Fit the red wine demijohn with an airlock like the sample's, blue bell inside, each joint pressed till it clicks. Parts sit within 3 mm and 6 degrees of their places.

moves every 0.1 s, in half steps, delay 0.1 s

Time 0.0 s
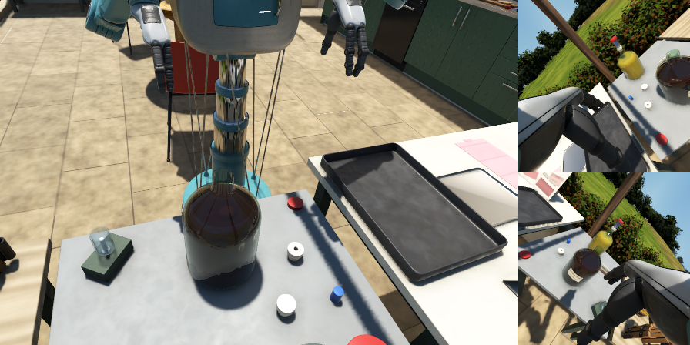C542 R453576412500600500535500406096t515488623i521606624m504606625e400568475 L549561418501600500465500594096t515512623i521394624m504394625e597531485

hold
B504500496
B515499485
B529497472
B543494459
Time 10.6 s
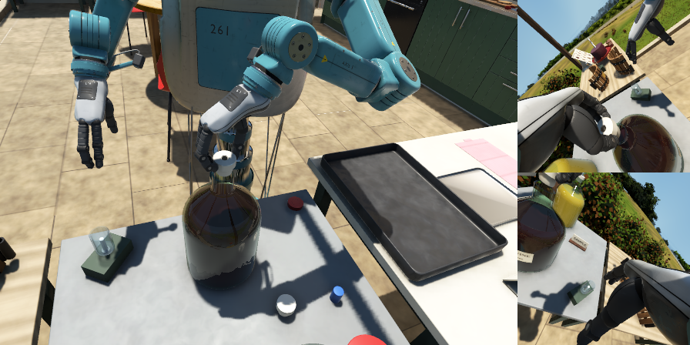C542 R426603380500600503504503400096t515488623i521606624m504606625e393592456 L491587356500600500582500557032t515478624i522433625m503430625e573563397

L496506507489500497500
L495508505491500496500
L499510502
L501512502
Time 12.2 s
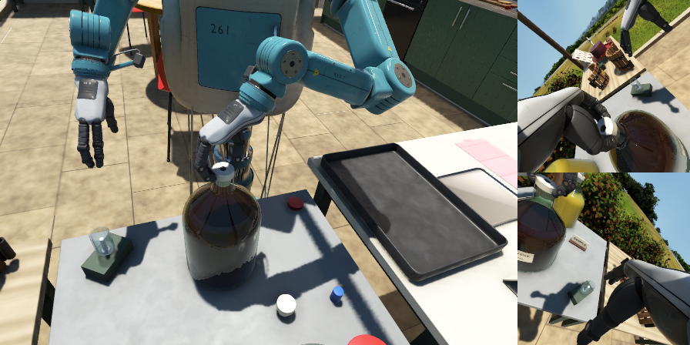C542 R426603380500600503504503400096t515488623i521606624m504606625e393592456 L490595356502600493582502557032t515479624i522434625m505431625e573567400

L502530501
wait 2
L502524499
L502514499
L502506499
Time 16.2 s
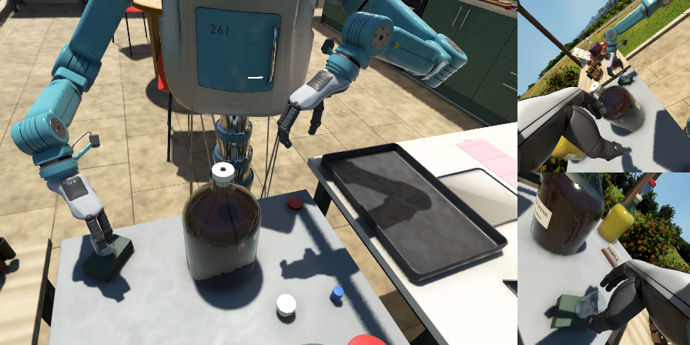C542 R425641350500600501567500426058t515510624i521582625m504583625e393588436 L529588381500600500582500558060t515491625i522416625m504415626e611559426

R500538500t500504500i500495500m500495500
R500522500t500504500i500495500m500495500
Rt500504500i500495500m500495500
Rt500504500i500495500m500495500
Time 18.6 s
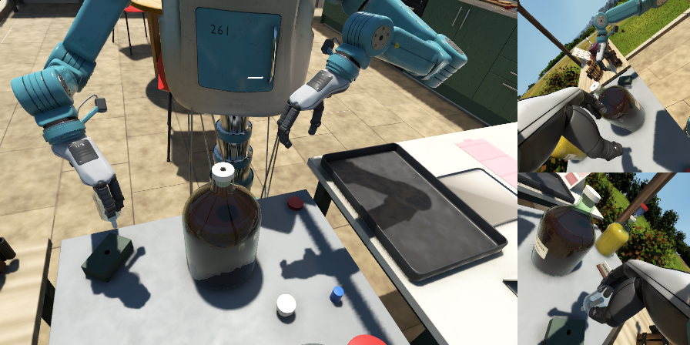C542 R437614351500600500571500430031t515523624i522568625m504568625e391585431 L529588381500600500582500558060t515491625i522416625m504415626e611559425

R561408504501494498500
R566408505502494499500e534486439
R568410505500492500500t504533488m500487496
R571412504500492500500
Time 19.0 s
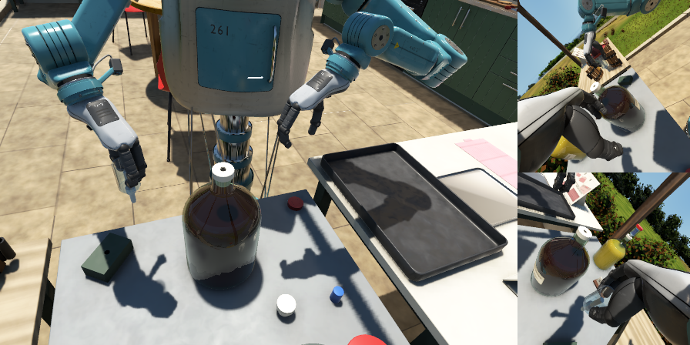C542 R450594352500600500574500433031t515523624i522568625m504568625e395582419 L529588381500600500582500558060t515491625i522416625m504415626e611559425

R574416505500494500500
R578420506500494500500
R582424505501492498500e550458433
R586430506501492498500e547450436
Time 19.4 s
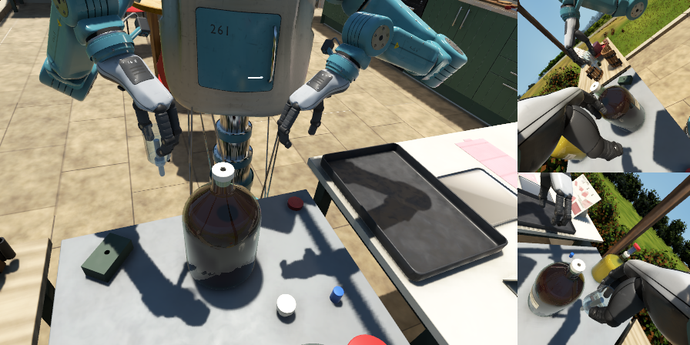C542 R468574354500600500578500438030t515523624i522568625m503568625e408574401 L529588381500600500582500558060t515491625i522416625m504415626e611559425

R593442506500492500500e547446442
R595456506500494500500e549450452
R583486507499494498500e544474472
R561514504
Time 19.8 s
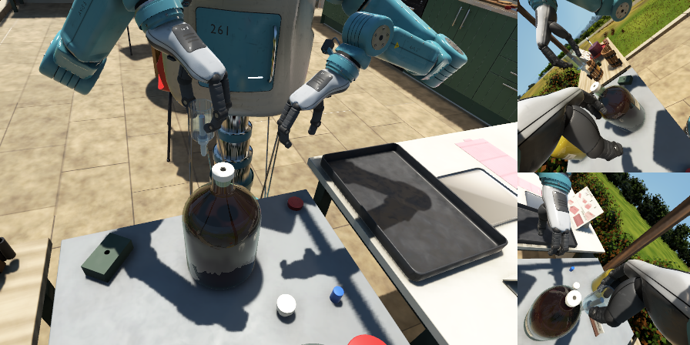C542 R485565355500600500581500441030t515523624i522568625m503568625e416565392 L529588381500600500582500558060t515491625i522416625m504415626e611559425

R533530501499498498500
R511532501
R500522500
R498508501
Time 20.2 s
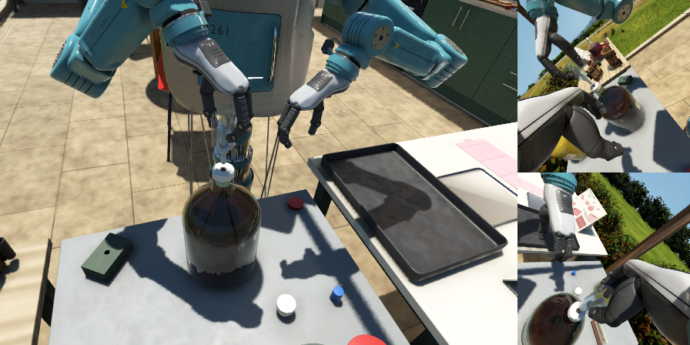C542 R491571356500600500582500442031t515522624i522568625m503568625e420567392 L529588381500600500582500558060t515491625i522416625m504415626e611559425

hold
hold
R500500500
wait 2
R502502499501500502500
R504504501499500504500
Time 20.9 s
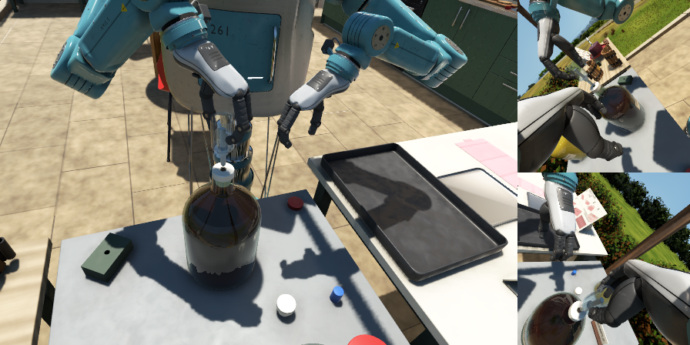C542 R491572356500600500582500442032t515522624i522568625m503568625e420567393 L529588381500600500582500558060t515491625i522416625m504415626e611559425

R504506501499500504500
R502510499
R500514500
R498514501
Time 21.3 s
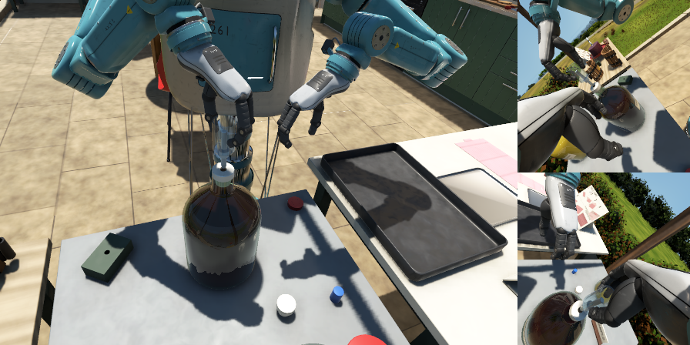C542 R492574356498600499582501442032t515522624i522568625m503568625e420568393 L529588381500600500582500558060t515491625i522416625m504415626e611559425

R500514500
R500516500
R500518500
R500518500
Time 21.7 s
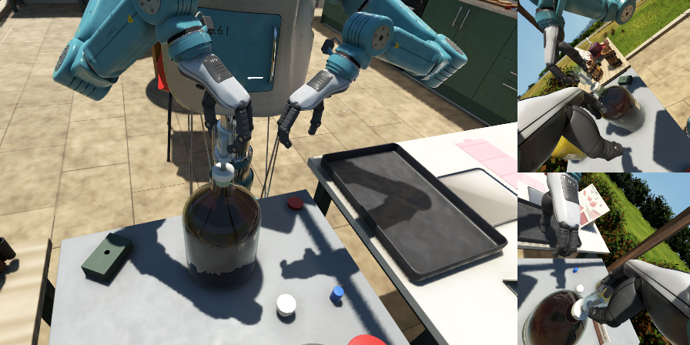C542 R492577356498600499582501442032t515522624i522568625m503568625e420569394 L529588381500600500582500558060t515491625i522416625m504415626e611559425

R500520500
R500520500
R500516500
R500512500
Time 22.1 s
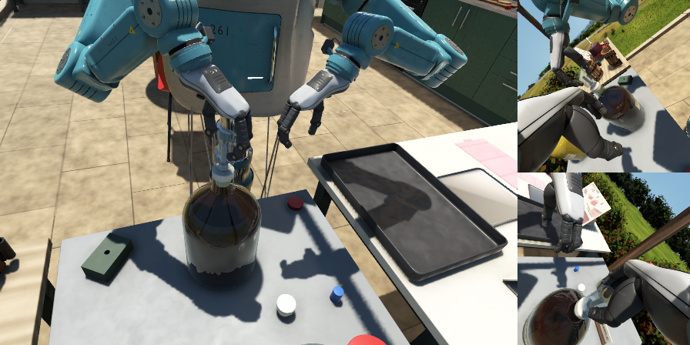C542 R492581356498600499582501442032t515522624i522568625m503568625e419571396 L529588381500600500582500558060t515491625i522416625m504415626e611559425

R500512500
R500514500
R498518501
R498520501
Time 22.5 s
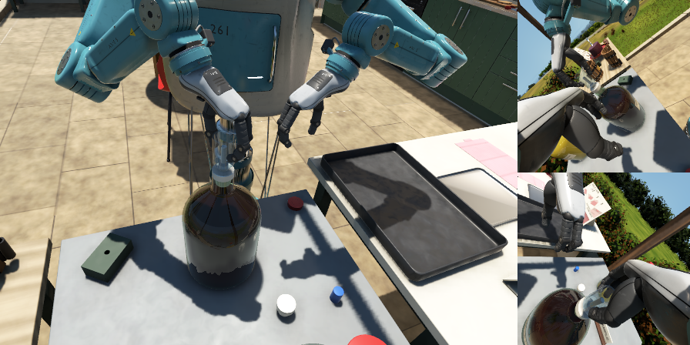C542 R492581356499600499582500442032t515522624i522568625m503568625e419572396 L529588381500600500582500558060t515491625i522416625m504415626e611559425

R498522499
R500522500
R500522500
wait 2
R498518501
R498510501
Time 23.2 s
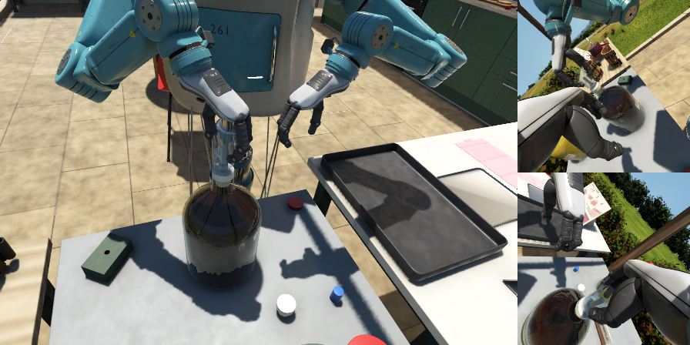C542 R492582356499600498582500442032t515521624i522567625m503568625e419572396 L529588381500600500582500558060t515491625i522416625m504415626e611559425

R500504500
R500498500502500501500
R500496500
hold
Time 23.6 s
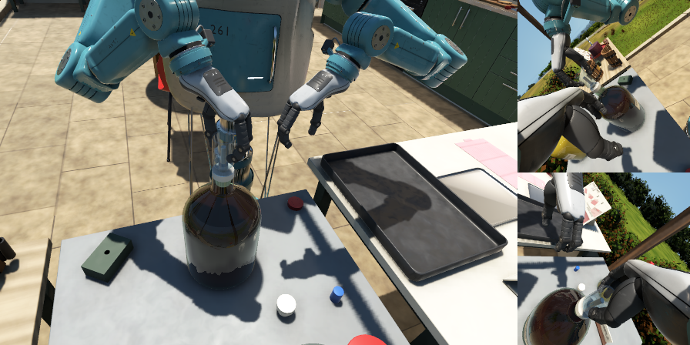C542 R492581356498600500582502442032t515521624i522568625m503568625e419571396 L529588381500600500582500558060t515491625i522416625m504415626e611559425

hold
R500500500t501519496i499489497m501494498 L506510492501496502500t500495500i500504500m500505500
Rt500499500i500499500m500499500 L513524480501490502500t500490499i499506500m500503499
Ri500501500m500501500 L525544462500482500500t500497500i500502500
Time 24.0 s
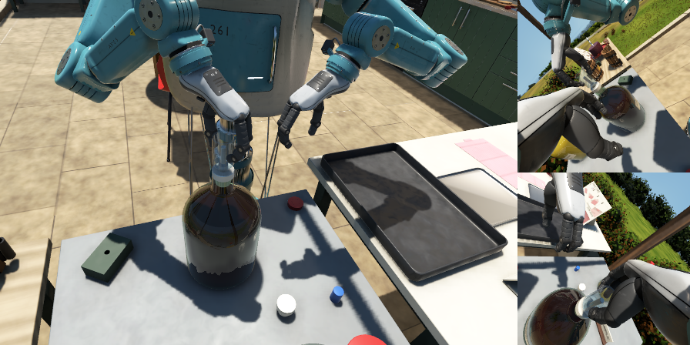C542 R492581356498600500582502442032t515521624i522568625m503568625e419571396 L529589380499600500581500559059t515490625i522417625m504416626e611559426

Rt500499500i500502500m500502500 L532558450500476500500t500496500i500503500m500503500
Rt500499500i500502500m500502500 L538570440500470500500t500501500i500500501m500502500
R498498501t500498500i500502500m500503500 L541574435500466500500i500501500
R500486500t500493500i500508500m500509500 L543576435499466498500
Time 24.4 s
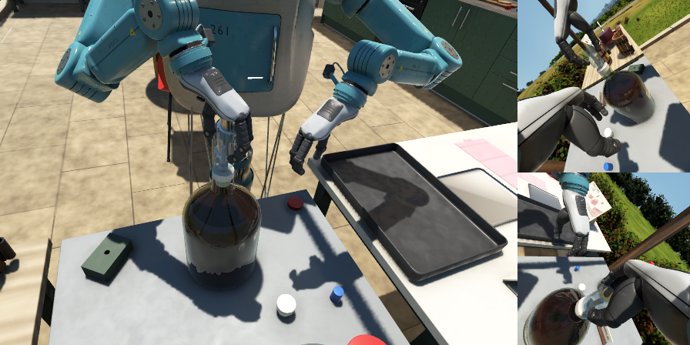C542 R492581356498600500582502442037t515518624i522570625m503571626e419571396 L535600370499600500570500571049t515485624i521421625m504420625e611563429

R500468500t500492500i499511500m500511500 L545576434499466498500
R498448501t500495500 L544576432499466498500i500499500
R493434504 L542576433498466501500
R470440520m501501499 L542576433498466501500
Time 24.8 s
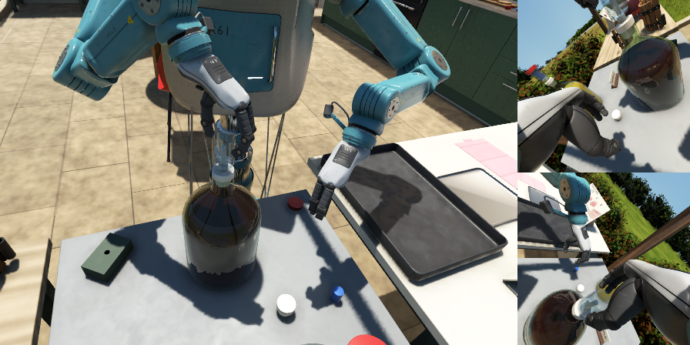C542 R492575356498600500582502442054t515512624i521580625m503581626e420568393 L545616356500600501550499586050t515485624i521421625m504421625e607569429

R444454538e444474498 L543576435498466499500e467526484
R420476548e406474513 L541578435499466498500
R409494555e392484531 L537578436500466500500
R408506560501500498500e397502550 L533580446498468501500
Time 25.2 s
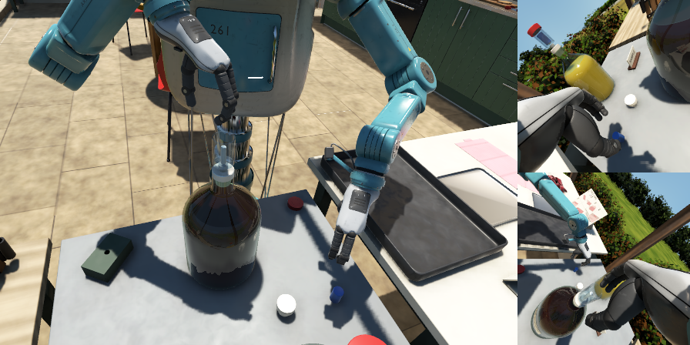C542 R481565362498600499582501442056t515511624i521582625m504582625e410562393 L554632342500600501528499596050t515485624i521421625m504421625e600575426

R411514561 L527574455498472499500
R416518558 L518560473498480499500
R422520550502498499500 L507542486498488499500
R442516538 L501522496
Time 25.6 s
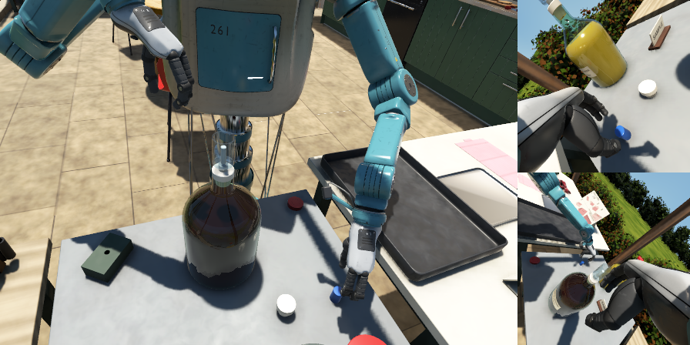C542 R462567374499600499582500442056t515511624i521582625m504582625e389564405 L559648333499600501509499600050t515485624i521421625m504421625e590580422

R464512526502500499500 L499506498500498500500
R483506513 L502500499500498500500
R495504503502500499500
hold
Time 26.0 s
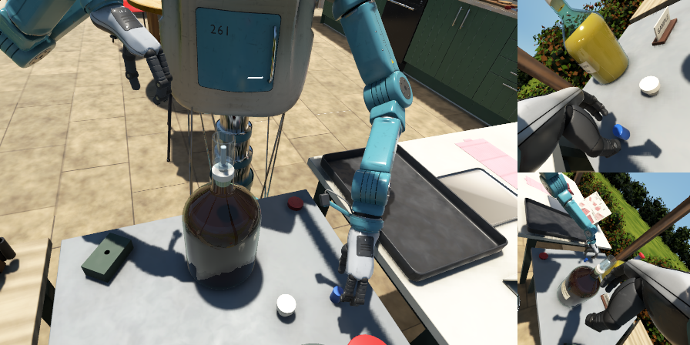C542 R454569380500600499582500443056t515511624i521582625m504582625e380564415 L560651333499600501506500600050t515485624i521421625m504421625e588581421

hold
hold
L500508500t500495500i500506500m500505500
L501518498t500489500i500511500m500511500
L501530498t500488500i500512500m500512500
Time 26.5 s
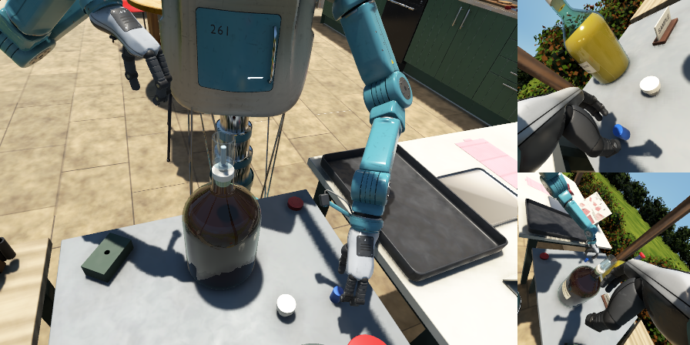C542 R454569380500600500582500443056t515511624i521582625m504582625e380564415 L560651333500600500506500600048t515485624i521422625m504421625e588581421

L501536498498500499500t500489500m500511500
L500532500t500497500i500506500m500505500
L499524502500500500500t500498500m500503500
L500512500
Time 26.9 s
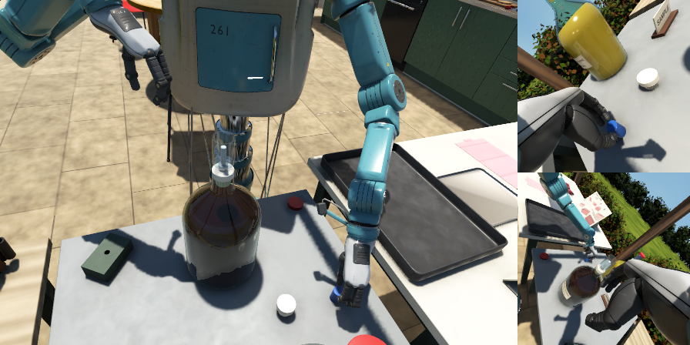C542 R454569380500600500582500443056t515511624i521582625m504582625e380564415 L560658332500600500506500600023t515472624i521434626m504435625e584583421

L502504499t501490498i500507498m500504499
Lt502481495i499512496m500507498
L500500500t502481494i499513496
Lt502485496i499512497
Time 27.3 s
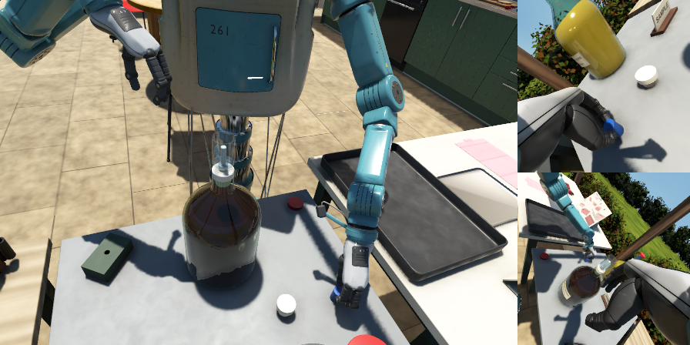C542 R454569380500600500582500443056t515511624i521582625m504582625e380564415 L560659332500600500506500600017t515469624i521436625m504439624e583583420

Lt502491497i500510497m500501500
Lt502495499i500508498m500499501
Lt502497499i500506498m500498501
L500498500t502499500i499504499m500497501
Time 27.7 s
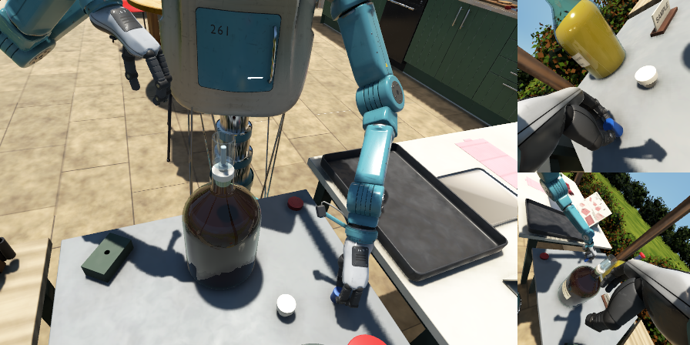C542 R454569380500600500582500443056t515511624i521582625m504582625e380564415 L560659332500600500506500600015t514469624i522436626m504441624e583583420

L498484501t501500500i499503499
L496466501500504500500
L487438506500510500500t500499500
L473416509500518500500i500502500
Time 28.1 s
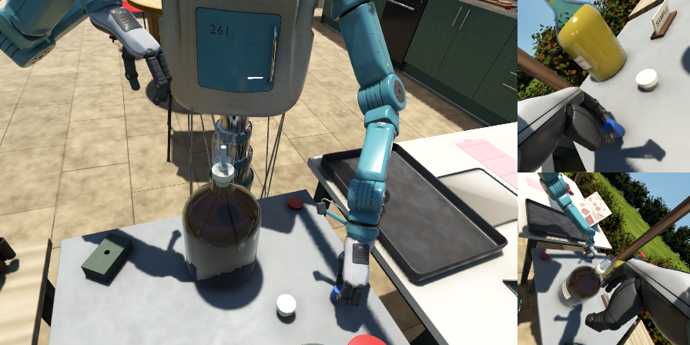C542 R454569380500600500582500443056t515511624i521582625m504582625e380564415 L560656332500600500507500600019t515471624i521436625m504439625e585582421

L464402512500522500500t501499500
L458398513502524499500i500501500
L456394514502526499500m500499501
L454396514500526500500t500499500e526462483
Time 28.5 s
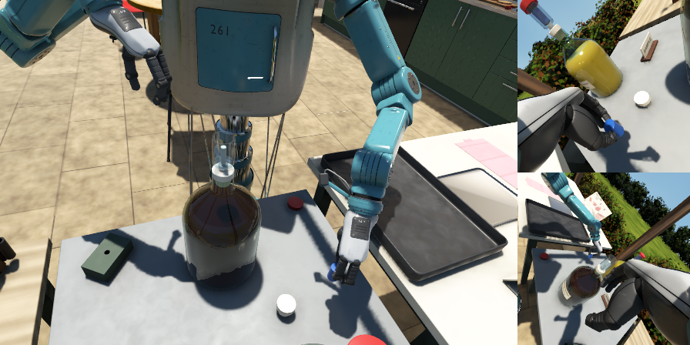C542 R454569380500600500582500443056t515511624i521582625m504582625e380564415 L553636334500600499521501598019t515472624i521436626m504438625e593578422

L452396515501524502500m500499500
L451396517502524501500
L447398518502526499500
L444398517500526500500
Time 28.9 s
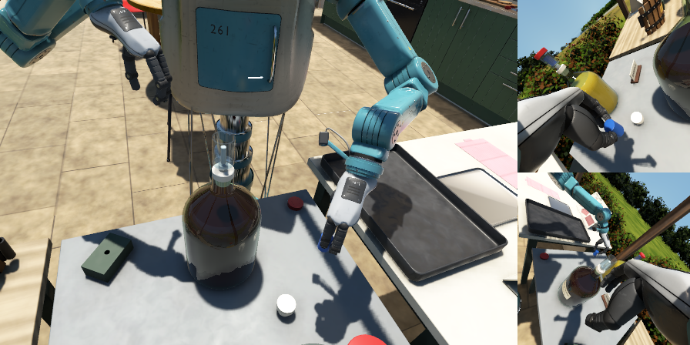C542 R454569380500600500582500443056t515511624i521582625m504582625e380564415 L543614338500600500538500592020t515472625i521436626m504437625e597570418

L443400517501524502500
L443402517502524501500
L441404520502526499500
L437406521500526500500
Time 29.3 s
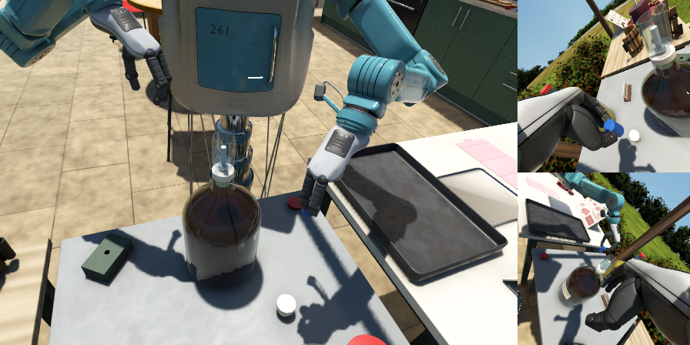C542 R454569380500600500582500443056t515511624i521582625m504582625e380564415 L530591342500600500556500583020t515472625i521436626m504437625e594562408

L435408521500524500500
L431412522501524502500
L428416523502524501500
L422422525502524499500
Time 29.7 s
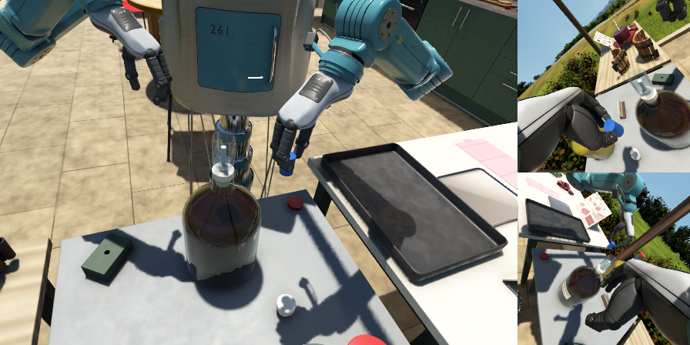C542 R454569380500600500582500443056t515511624i521582625m504582625e380564415 L515572347500600500570500571020t515472625i521436626m504437625e586555398

L414430527500524500500
L413446529500524500500
L422478527500516500500
L439510520
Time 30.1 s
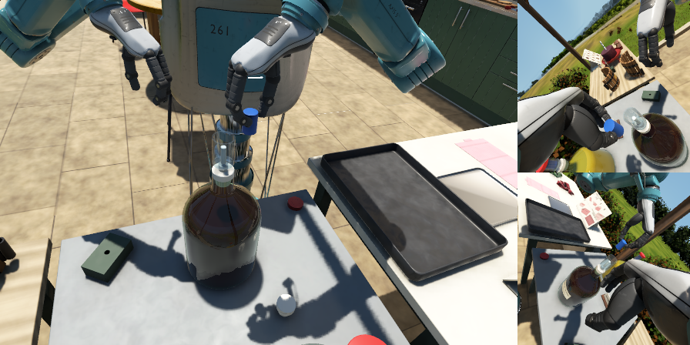C542 R453569380500600500582500443056t515511624i521582625m504582625e380564415 L498558353500600500581500558020t515472625i521436626m504437625e572548390

L466530511
L489534505501500502500
L500522500
L502510499
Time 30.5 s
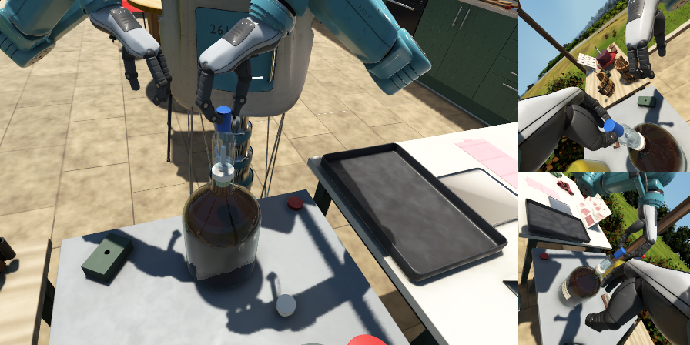C542 R453569380500600500582500443056t515511624i521582625m504582625e380564415 L491563355500600500582500557020t515472625i521436626m504437625e570551391

hold
hold
hold
L501504498
L501512496
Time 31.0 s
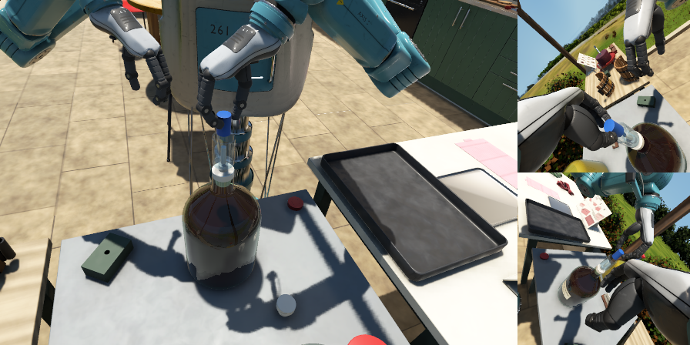C542 R454569380500600500582500443056t515511624i521582625m504582625e380564415 L491564355500600500582500557020t515472625i521436626m504437625e570552391

L499520498
L500526500
L500524500
L500520500
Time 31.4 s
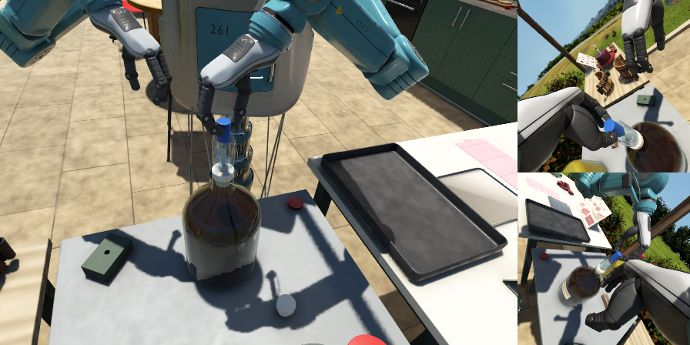C542 R454569380500600500582500443056t515511624i521582625m504582625e380564415 L492569354500600500582500557020t515472625i521436626m504437625e571554392

L500514500
L500510500
hold
hold
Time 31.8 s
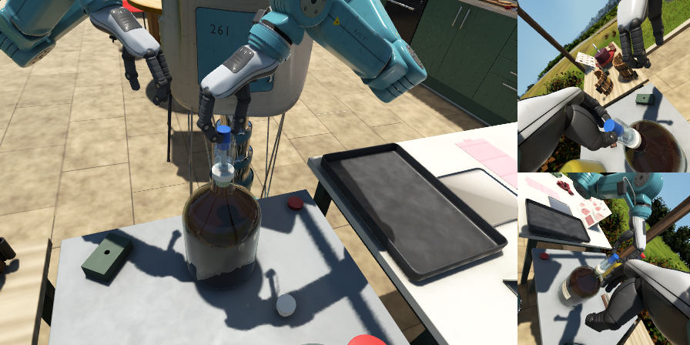C542 R454569380500600500582500443056t515511624i521582625m504582625e380564415 L491571354500600500582500557020t515472625i521436626m504437625e571556393

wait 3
Lt500499500i500501500
Lt500499500i500501500
L500502500t500501500i500499500m500499500
Lt500502500i500498500m500498500
Lt500503500i500497500m500497500
Lt500503500i500496500m500496500
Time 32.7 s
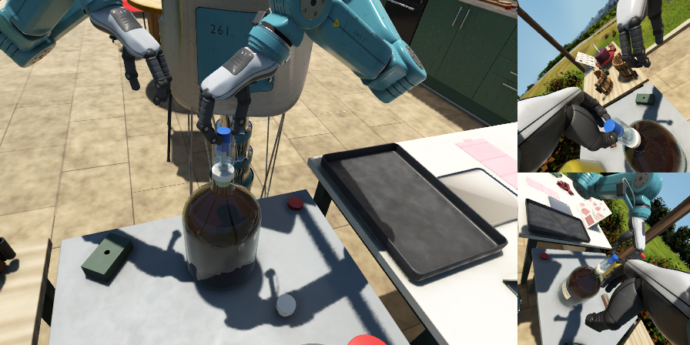C542 R454569380500600500582500443056t515511624i521582625m504582625e380564415 L491572354500600500582500557023t515473625i521435626m504436625e571556393

Lt500503500i500495500m500495500
hold
Li500498500
hold
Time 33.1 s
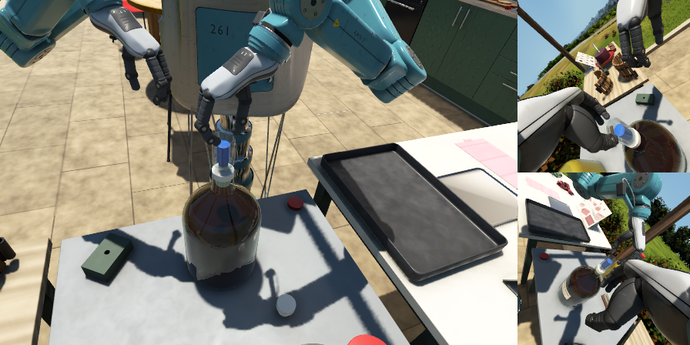C542 R454569380500600500582500443056t515511624i521582625m504582625e380564415 L491572354500600500582500557031t515477625i521430626m504431625e571556393

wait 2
L495494497506500492500t500504499i500496499m500495500
L491490496510500485500t500509499i500491499m500490500
L486494493515500479500t500508500
L483502490516500475500t500506500
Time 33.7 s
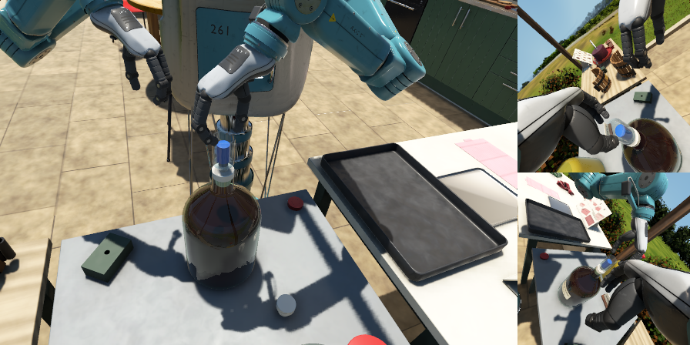C542 R454569380500600500582500443056t515511624i521582625m504582625e380564415 L491571354507600505582491557043t515482624i521424625m504424625e566551390

L478508489518500473500
L474512488519500472500
L472516489519500472500
L475516490518502473500e430452492
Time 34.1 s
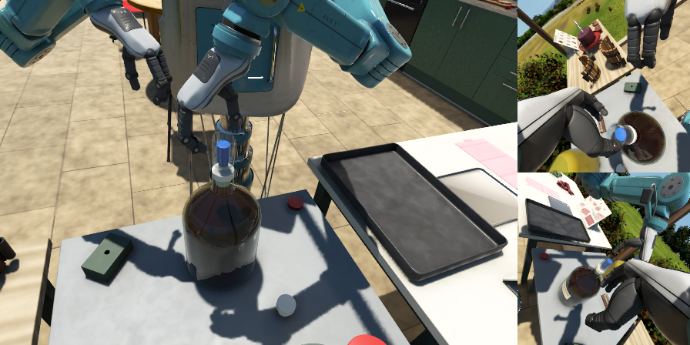C542 R454569380500600500582500443056t515511624i521582625m504582625e380564415 L487572352524595518578470555050t515486624i521421625m504421625e555545387

L483520492512500482500e457460495
R500498500 L490526494504500493500e485478498
L497530497e502496499
L499526498e504502499
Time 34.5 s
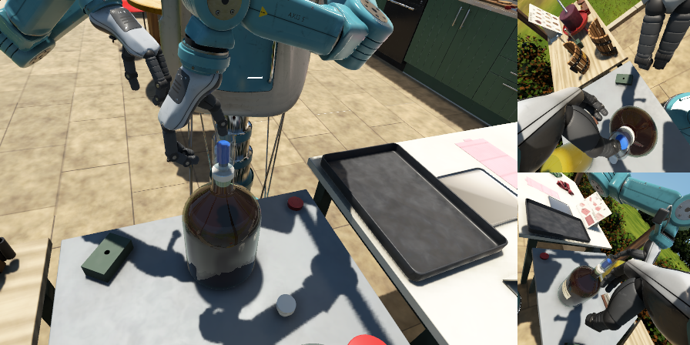C542 R453569380500600500582500443056t515511624i521582625m504582625e380564415 L484576351537589526573454551050t515486624i521421625m504421625e545537385

L500522500
L501516502500500500500
L500508500
hold
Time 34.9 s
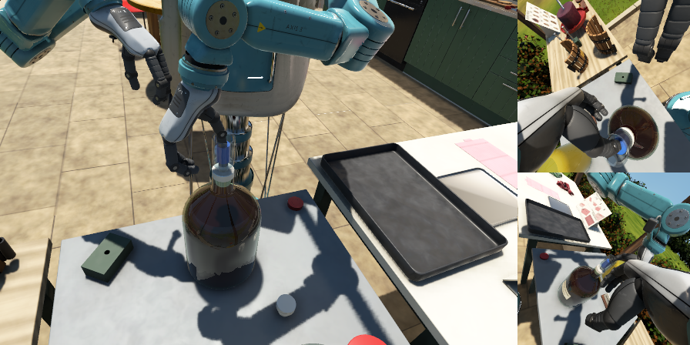C542 R453569380500600500582500443056t515511624i521582625m504582625e380564415 L484581351537589526573455551050t515486624i521421625m504421625e545538385

L501502498
L501502496e504490499
L501502496t500498500e503486497
L503502495e503488497
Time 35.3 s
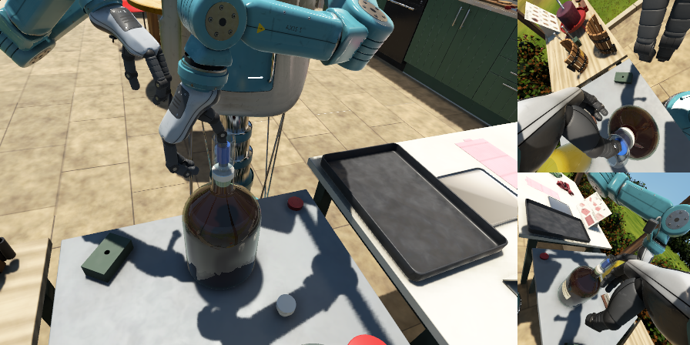C542 R453569380500600500582500443056t515511624i521582625m504582625e380564415 L484581350538589526573454551051t515487624i521421625m504421625e545537385

hold
L501500498
L500496500
L500490500t500497500
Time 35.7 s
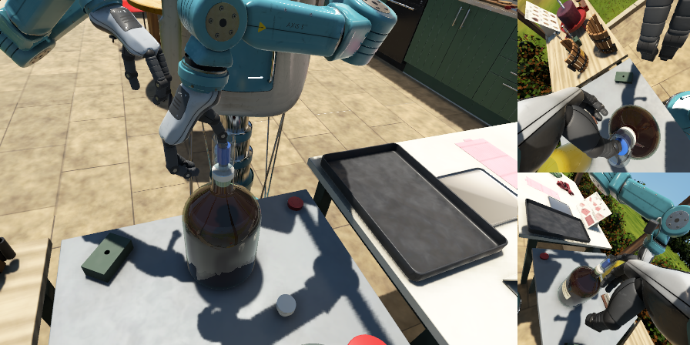C542 R453569380500600500582500443056t515511624i521582625m504582625e380564415 L484581350538589526573454551051t515487624i521421625m504421625e545536385

L500480500t500497501
L500474500t500500501
L498472501t500501500
L498476501e499478498
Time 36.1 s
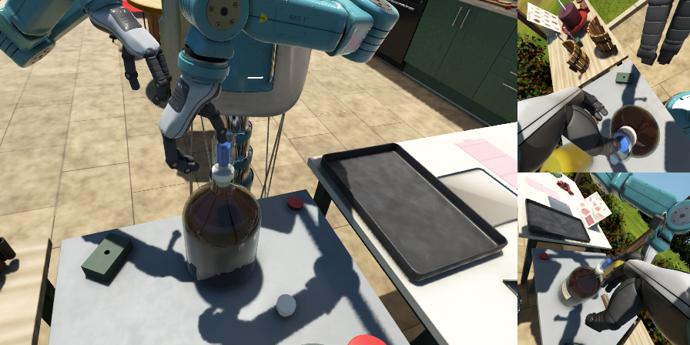C542 R453569380500600500582500443056t515511624i521582625m504582625e380564415 L484577350537589526573455551049t515484625i521421625m504421625e546534385

L500486500
hold
hold
hold
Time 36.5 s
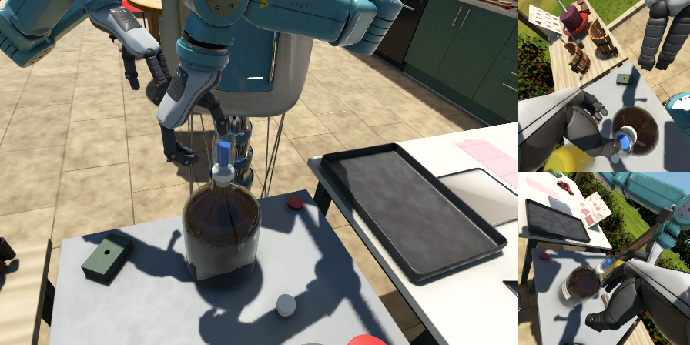C542 R453569380500600500582500443056t515511624i521582625m504582625e380564415 L484574350537589526573455551050t515485624i521421625m504421625e546531385

hold
L500484500500498500500t500506500i500494500m500494500
L506470498498496501500t500511500i500489500m500489500
L527470491497488503500
L554484484495480505500
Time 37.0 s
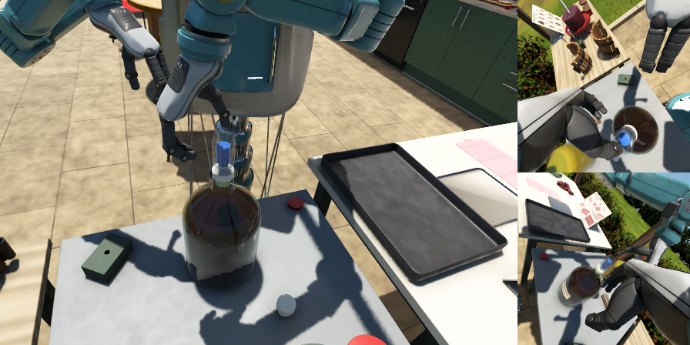C542 R453569380500600500582500443056t515511624i521582625m504582625e380564415 L485570350536589526572455553064t515492624i521413625m504413625e546530384

L581512487494474508500
L595542498494468508500
L592562513492466508500
L585570525492466508500e611546535
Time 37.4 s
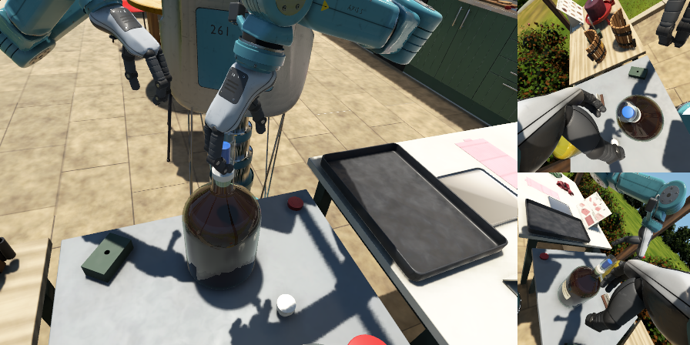C542 R454569380500600500582500443056t515511624i521582625m504582625e380564415 L502575348526593528562462569071t515496624i521410625m504410625e563534385

L576574538491466506500
L570578544491466506500
L563580550489466507500
L560580554489466505500
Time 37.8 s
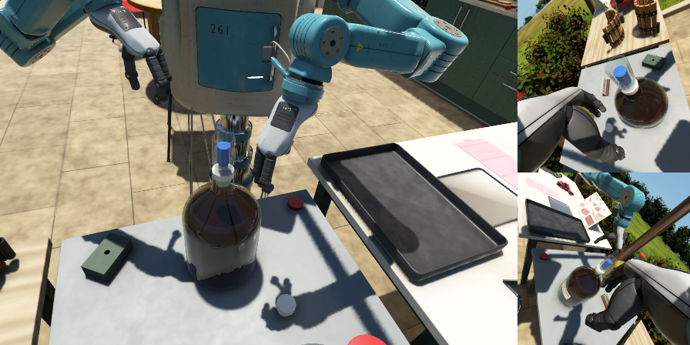C542 R453569380500600500582500443056t515511624i521582625m504582625e380564415 L517591356513596526544471585071t515496624i521410625m504410625e585544394

L555582560488466503500
L550582563488466503500
L545582567490466503500
L541582568490466503500
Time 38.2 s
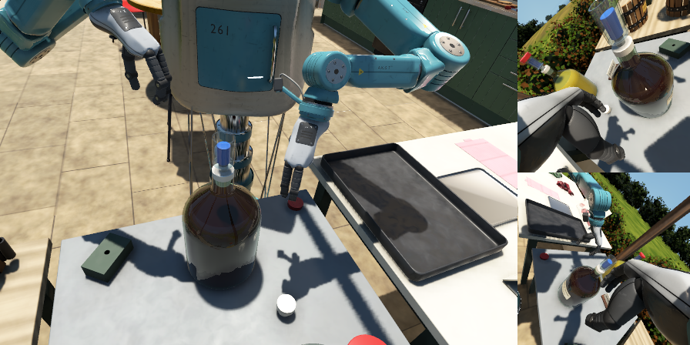C542 R453569380500600500582500443056t515511624i521582625m504582625e380564415 L528608369505598519522481596071t515496624i521410625m504410625e599554408

L539582568488466501500e528540559
L535582571487466499500e519540557
L532582572487466499500e511546557
L530584573487466497500e503550557
